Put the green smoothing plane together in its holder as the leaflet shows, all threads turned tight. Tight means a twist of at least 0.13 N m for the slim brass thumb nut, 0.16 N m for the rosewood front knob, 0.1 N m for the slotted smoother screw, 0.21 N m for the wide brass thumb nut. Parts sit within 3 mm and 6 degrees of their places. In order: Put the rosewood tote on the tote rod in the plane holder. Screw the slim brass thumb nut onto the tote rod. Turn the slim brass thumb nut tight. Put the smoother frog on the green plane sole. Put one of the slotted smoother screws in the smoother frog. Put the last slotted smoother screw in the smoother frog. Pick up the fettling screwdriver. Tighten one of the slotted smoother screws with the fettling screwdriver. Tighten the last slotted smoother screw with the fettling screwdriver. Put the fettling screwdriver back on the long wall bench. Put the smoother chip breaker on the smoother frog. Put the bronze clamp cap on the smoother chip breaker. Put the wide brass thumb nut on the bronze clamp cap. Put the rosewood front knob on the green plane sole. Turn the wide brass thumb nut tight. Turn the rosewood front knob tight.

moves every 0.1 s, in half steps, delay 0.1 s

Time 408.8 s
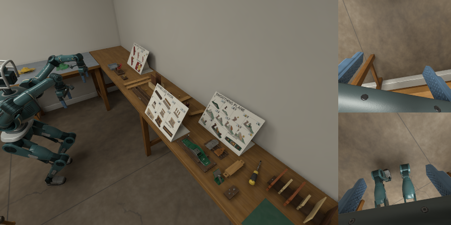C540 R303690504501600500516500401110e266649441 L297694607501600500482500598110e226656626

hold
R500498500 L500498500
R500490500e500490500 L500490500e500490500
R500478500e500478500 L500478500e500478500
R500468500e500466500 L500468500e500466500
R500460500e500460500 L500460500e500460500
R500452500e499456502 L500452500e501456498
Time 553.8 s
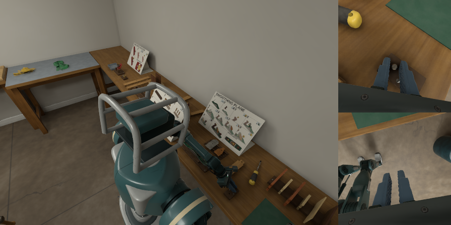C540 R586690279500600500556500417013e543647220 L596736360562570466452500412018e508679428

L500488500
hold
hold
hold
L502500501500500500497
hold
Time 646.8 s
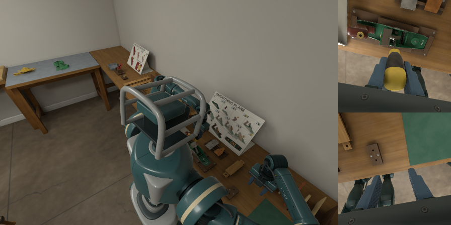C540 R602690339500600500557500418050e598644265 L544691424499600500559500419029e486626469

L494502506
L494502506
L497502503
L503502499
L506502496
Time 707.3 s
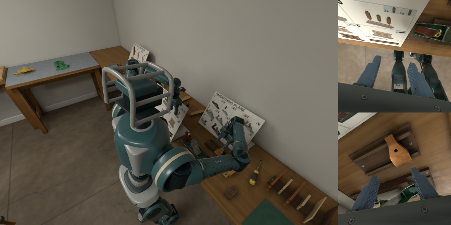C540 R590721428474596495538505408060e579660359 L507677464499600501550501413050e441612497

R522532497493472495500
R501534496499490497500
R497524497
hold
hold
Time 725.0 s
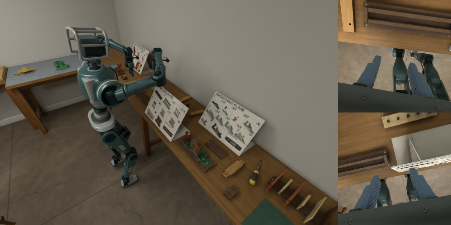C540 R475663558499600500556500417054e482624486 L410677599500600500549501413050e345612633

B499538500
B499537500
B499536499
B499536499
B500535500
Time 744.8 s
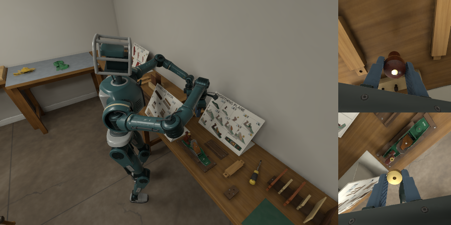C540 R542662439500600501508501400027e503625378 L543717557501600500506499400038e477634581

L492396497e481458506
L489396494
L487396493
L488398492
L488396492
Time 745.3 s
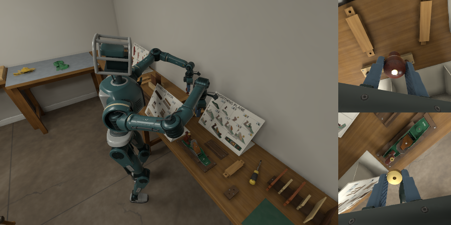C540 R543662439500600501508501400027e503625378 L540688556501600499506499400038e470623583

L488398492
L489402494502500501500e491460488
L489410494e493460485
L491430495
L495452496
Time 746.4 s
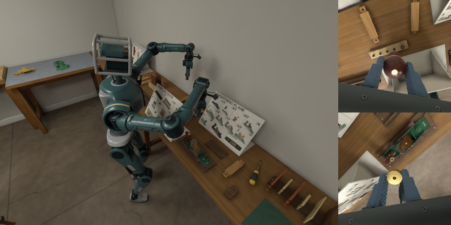C540 R543662439500600501508501400027e503625378 L536654553500600500506500400038e467610580

B501496502
B501493504
B502489505
B503486506
B504484508
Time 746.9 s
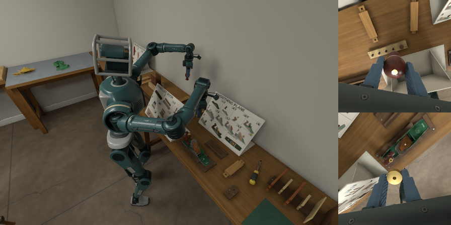C540 R544662437500600501509501400027e505625375 L536654551500600500507500400038e467610577

B505482509
B505479510
B505476512
B506473513
B507471514
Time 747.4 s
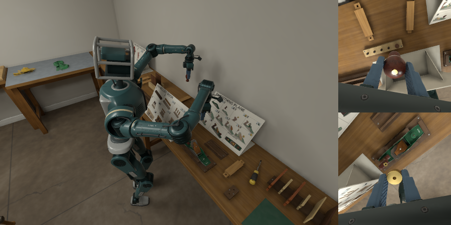C540 R548662431500600501512501401027e512625368 L537655545500600500511500401038e466610569

B507470514
B508468515
B508466516
B508465517
B509464518
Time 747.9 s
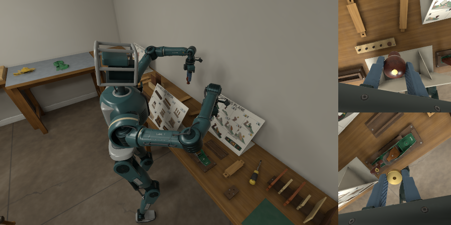C540 R555662422500600501518501402027e523625357 L537654535500600500517500401038e466610554

B509463519
B509462519
B509461518
B509461518
B509461519
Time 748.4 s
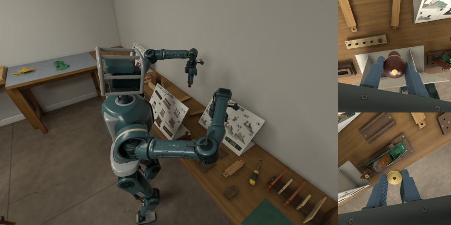C540 R565662411500600501525501403027e537625344 L539654523500600500523500403038e466610537

B510461519
B510462519
B509463518
B508463518
B508464517
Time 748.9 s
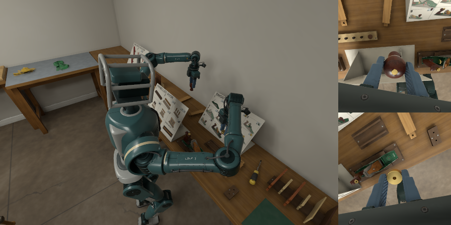C540 R575662401500600501532501405027e552625333 L542655511500600500530500405038e468610520

B508466517
B508467516
B508469515
B507471514
B506473513
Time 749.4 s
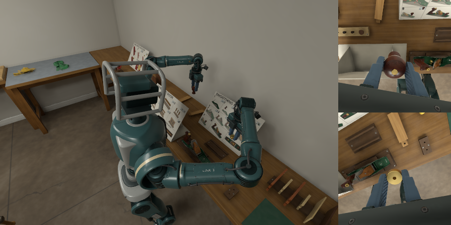C540 R585662393500600501538501407027e566625323 L544654500500600500536500407038e470610505

B506475512
B505478511
B505481510
B504483508
B503485507
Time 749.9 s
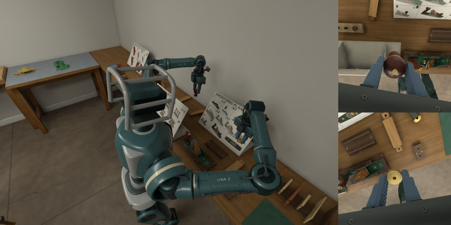C540 R592662388500600501542501409027e577625317 L547654493500600500540500409038e472610494

B502488505
B502492504
B502495503
hold
hold
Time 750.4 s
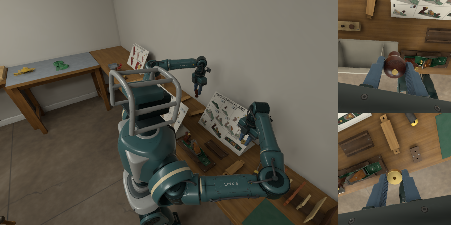C540 R596662386500600501544501410027e581625315 L548654490500600500542500409038e474610490

hold
hold
hold
R483520511507494505500
R465542526514488509500
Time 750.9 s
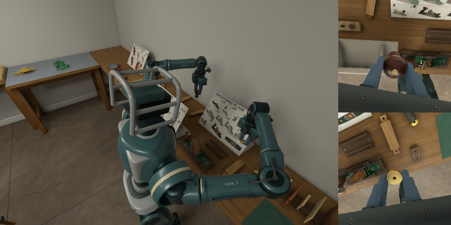C540 R596662386500600501544501410027e581625315 L548654490500600500542500409038e474610490

R451560536521482514500
R440572542526478516500
R435578545531478515500
R434576547533478514500
R434576547533478514500
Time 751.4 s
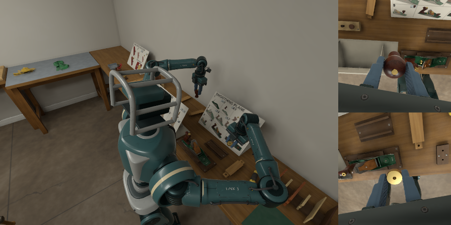C540 R582679396487597520557524421027e583638312 L548654490500600500542500409038e474610490

R434576547532478511500
R436576547533480510500e495564496
R434576547535480510500e492566499
R434574547535480508500
R437574545536482506500
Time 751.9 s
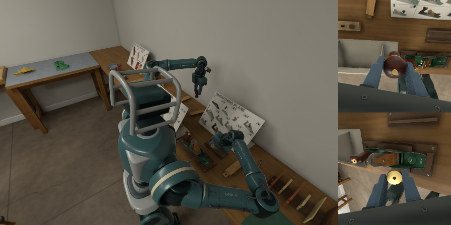C540 R564700409470585543567551446027e583656311 L548655490500600500542500409038e474611490

R441572545532484505500
R448568545526488505500
R463552538514494503500
R476536525504498499500
R489518513
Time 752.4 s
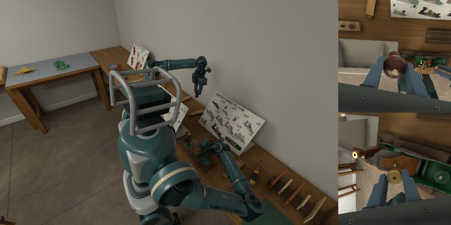C540 R550718421460571558570565470027e578674315 L548654490500600500542500409038e474611490

hold
R502500501
hold
R501502503
R503508510
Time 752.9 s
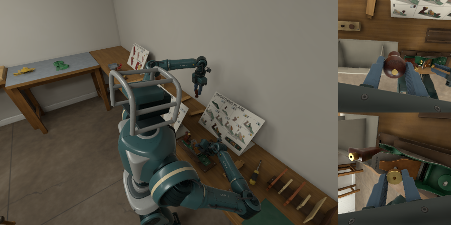C540 R548720423460571558570564470027e577675317 L548654490500600500542500409038e474611490

R503512516
R500512513498500499500
R499510508
R497508508
R495508507
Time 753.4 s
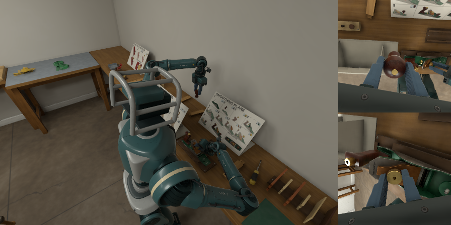C540 R549723425460571558571564470027e577676320 L548654490500600500542500409038e474611490

hold
R495508507
hold
hold
R497502501
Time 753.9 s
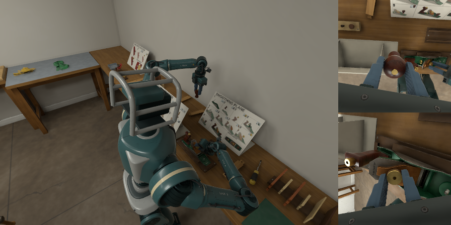C540 R549723426460571558571564470027e577676320 L548654490500600500542500409038e474611490

R501498498
R501496498
R502496501
R501500503
R499504504
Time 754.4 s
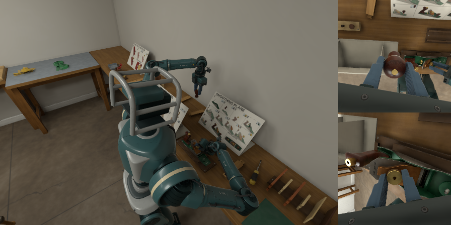C540 R549722426460571558571564469027e577676320 L548654490500600500542500409038e474611490

R496506505
R496508505
R495508507
hold
hold
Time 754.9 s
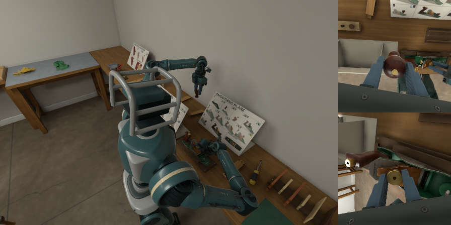C540 R549723426460571558571564470027e577676320 L548654490500600500542500409038e474611490

R498502499
R499498496
R500498494
R499498496
R498502499
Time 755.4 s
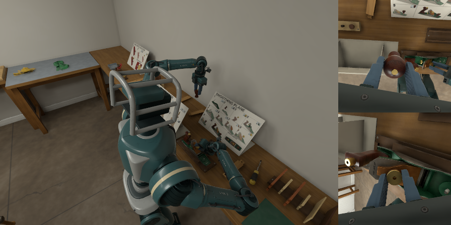C540 R549723425460571558571564469027e577676320 L548655490500600500542500409038e474611490

R497506503
R496506505
R494508504
hold
hold
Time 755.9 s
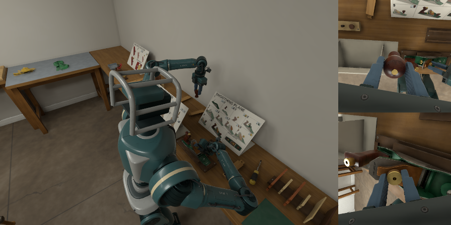C540 R548723426460571558571564470025e577677320 L548654490500600500542500409038e474611490

R500504500482532527500
R500502500461566554500
R500502500454578564500
R499502502454578564500
R499502502454578564500e501496503
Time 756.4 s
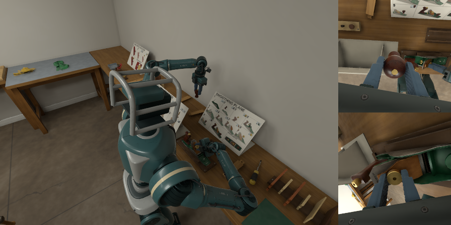C540 R548723426460571558520568430025e576677320 L548654490500600500542500409038e474611490

R499502502454580564500
R499502502454580564500
R499502502454578564500
R499502502456578565500
R499502502456580565500
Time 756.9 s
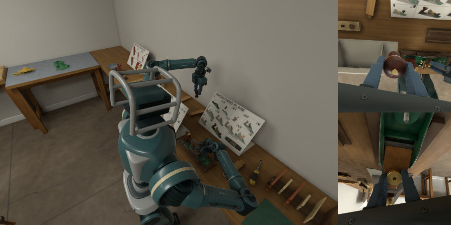C540 R548723426461571558432520429025e576677321 L548654490500600500542500409038e474610490

R499500502454580564500
R499500502454578564500
R499500502456578565500
R501500503456580565500
R501500503454580564500
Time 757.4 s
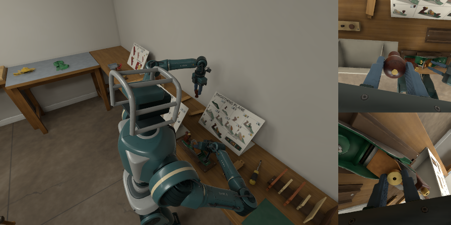C540 R548723426461571558413451501025e576678320 L548654490500600500542500409038e474610490

R501502503454578564500e501498503
R501502503456578565500
R501502503456580565500
R501502503456580565500
R501502503456578565500
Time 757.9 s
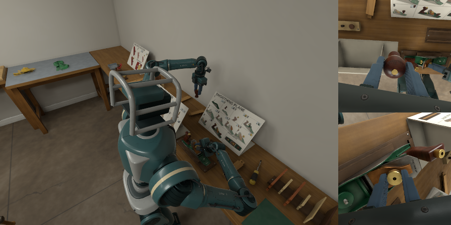C540 R548723426461571558482432571025e576678320 L548654490500600500542500409038e474611490

R501502503454578564500
R501502503454580564500
R501502503454580564500
R501502503454580564500
R502502501456580565500
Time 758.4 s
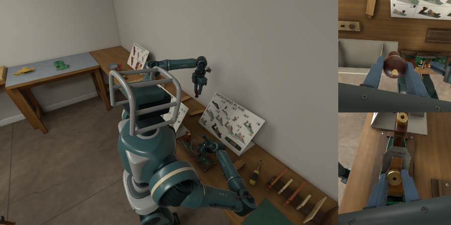C540 R548723426461571558570482569025e576679320 L548654490500600500542500409038e474611490

R502502501457574561500e500498500
R502502501474546537500
R502502501491516514500
hold
hold
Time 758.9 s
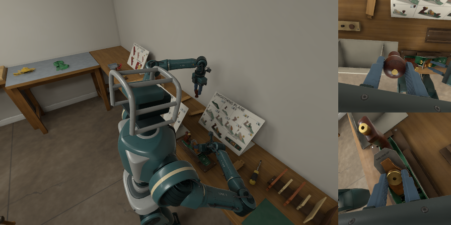C540 R548723426460571558591525532025e575679320 L548654490500600500542500409038e474610490

hold
R503500499
R503498497
R503496497
hold
hold
R503498499
R502502501
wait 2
R500502500
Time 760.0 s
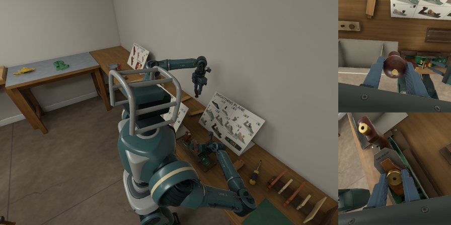C540 R548723426460571558591525532025e575679320 L548654490500600500542500409038e474610490

hold
R500502500500500500510
hold
hold
R499500502
R499500502504494495500
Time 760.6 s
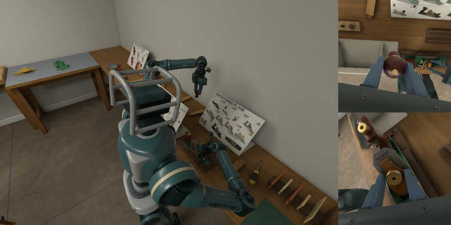C540 R548724426460571558591525532035e575679320 L548654490500600500542500409038e474610490

R500500500519466471500
R500498500536436447500
R500498500544424437500
R500500500546422436500
R501500498546422436500
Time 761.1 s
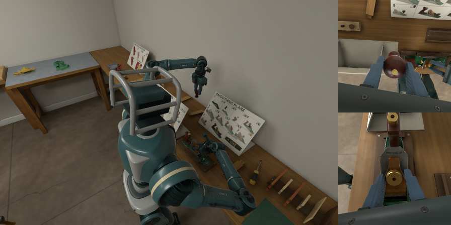C540 R548724426461571558566478572035e575679321 L548654490500600500542500409038e474610490

R501500498546422436500
R500498500546422436500
R500498500544422435500
R500500500544420435500
R500500500546420436500e504492501
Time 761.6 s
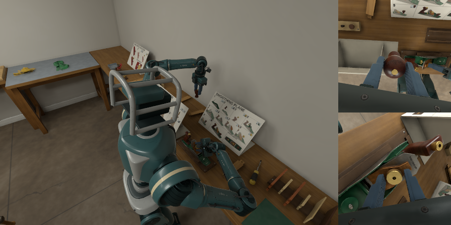C540 R548723426461571558477431569035e576678320 L548654490500600500542500409038e474610490

R500500500546422436500
R500500500546422436500
R500500500546422436500
R500500500546422436500
R500500500546422436500
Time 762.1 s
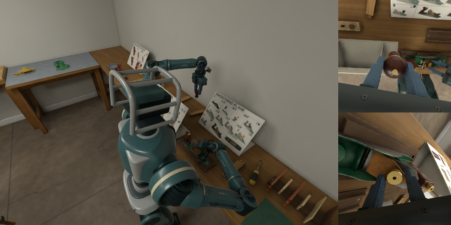C540 R548723426460571558409459488035e576677320 L548654490500600500542500409038e474610490

R500500500544422435500
R500500500545420433500
R500500500547420434500
R500500500546422436500
R500500500546422438500
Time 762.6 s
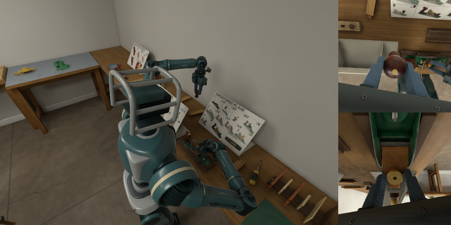C540 R548723426461571558436524427035e576677320 L548654490500600500542500409038e474610490

R500500500544420435500e504494501
R500502500544420435500
R500500500546422436500
R500500500546422436500
R500500500546422436500
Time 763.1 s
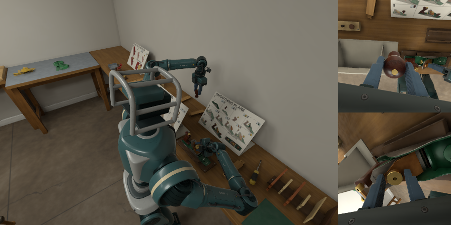C540 R548723426461571558525569432035e576677321 L548654490500600500542500409038e474611490

R500500500542426441500
R500500500526454463500
R500500500509484486500
hold
hold
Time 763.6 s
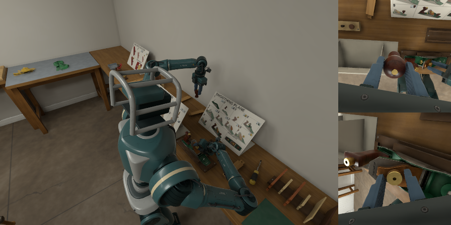C540 R548724426460571558571564471035e576677320 L548654490500600500542500409038e474610490

R500500500500500500492
hold
hold
R500500500500500500492
hold
hold
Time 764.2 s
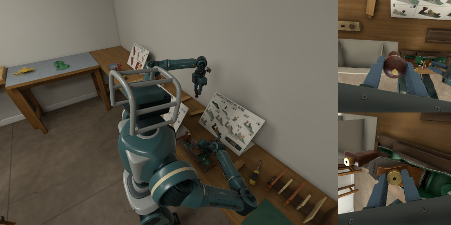C540 R548723426460571558571564471026e576677320 L548654490500600500542500409038e474610490

R500500500496506505500
R500500500480534527492
R500500500463562550500e502494501
R500500500456576563500
R500500500454578564500
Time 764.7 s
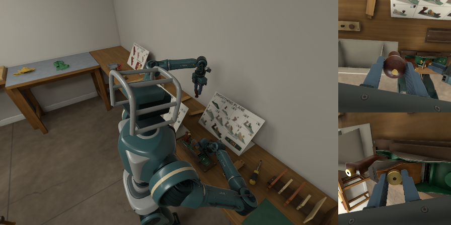C540 R548724426460571558547570446025e576677321 L548654490500600500542500409038e474610490

R500500500454578564500
R500500500454580564500
R500500500454580564500
R500500500456580565500
R500500500456578565500
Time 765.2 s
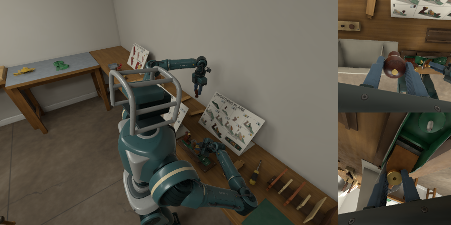C540 R548724426461571558455540420025e576677321 L548654490500600500542500409038e474610490

R500500500454578564500
R502500501453580566500
R502500501455580567500e502496501
R502500501456578565500
R502500501454578564500
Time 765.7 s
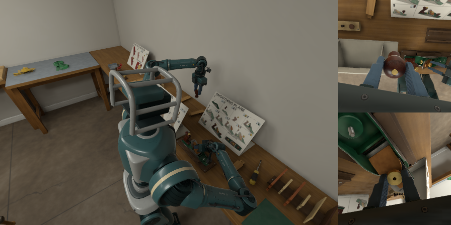C540 R548724426460571558408469476025e576677320 L548654490500600500542500409038e474610490

R502500501454580564500
R502500501454580564500
R502500501454578564500
R502500501456578565500
R502500501454580564500
